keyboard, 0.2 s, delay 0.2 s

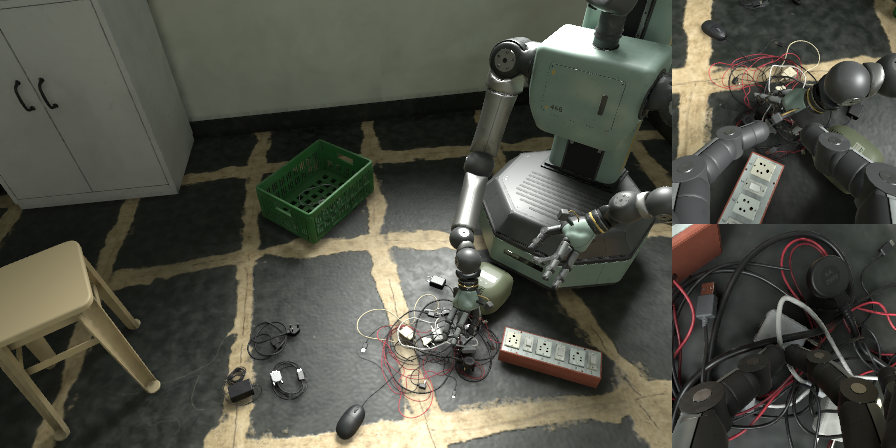R 287 1344 878, -1 87 -50, -82 -30 -50, 0, tips 0 -8 146, 23 89 140, 0 7 148, -23 78 145. L 430 993 877, -77 64 3, 5 1 100, 22, tips 0 21 145, 23 -103 129, 0 -18 146, -23 -103 129. Camera 1405, -7 69 72, 100 9 0

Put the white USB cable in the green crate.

R> z15 thumb 0 -9 2 index 0 7 -5 middle 0 12 3 ring 0 7 -5 L> x1
